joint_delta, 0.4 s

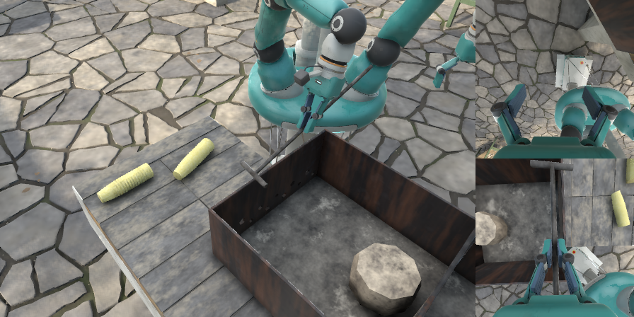R joints -29 38 64 -39 84 76, 577 -102 303, 26 -27 -93, -70 -72 1, 9. L joints -4 6 88 -20 87 5, 419 290 321, 0 0 -100, 0 -100 0, 96. Torso joints 525. Camera 1269 -205 864, -71 -6 -70, -8 100 -1

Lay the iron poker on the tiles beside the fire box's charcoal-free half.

R575421684386381580491 L500499501500499500500
